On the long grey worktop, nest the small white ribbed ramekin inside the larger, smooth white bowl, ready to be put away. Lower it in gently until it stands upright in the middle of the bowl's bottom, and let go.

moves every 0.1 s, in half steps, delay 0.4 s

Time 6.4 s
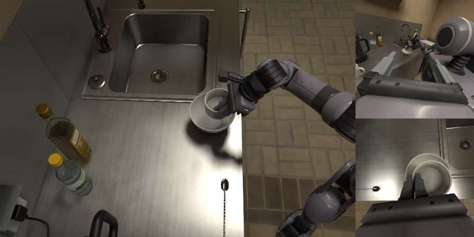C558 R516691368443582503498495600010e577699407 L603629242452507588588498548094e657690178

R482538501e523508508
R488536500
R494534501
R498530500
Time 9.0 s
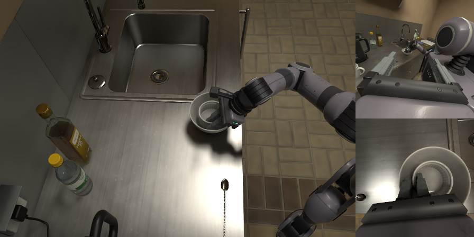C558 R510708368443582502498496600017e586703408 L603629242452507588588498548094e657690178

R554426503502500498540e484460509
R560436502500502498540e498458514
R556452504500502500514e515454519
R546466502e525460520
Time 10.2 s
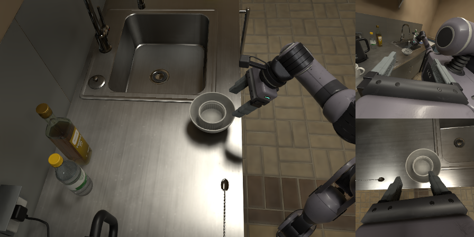C558 R528680368442582502498496600070e582686413 L603629242452507588588498548094e657690178

hold
hold
hold
hold
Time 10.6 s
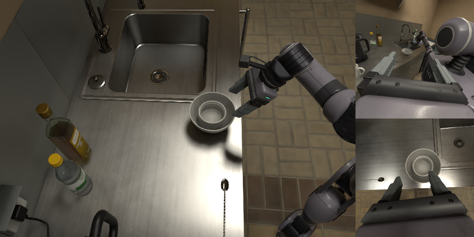C558 R528680368442582502498496600070e582686413 L603629242452507588588498548094e657690178

hold
hold
hold
hold
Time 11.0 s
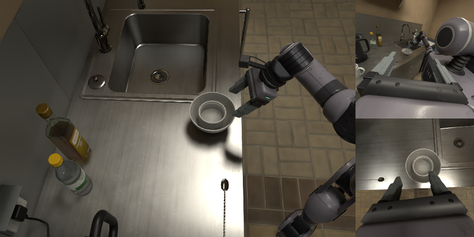C558 R528680368442582502498496600070e582686413 L603629242452507588588498548094e657690178

done
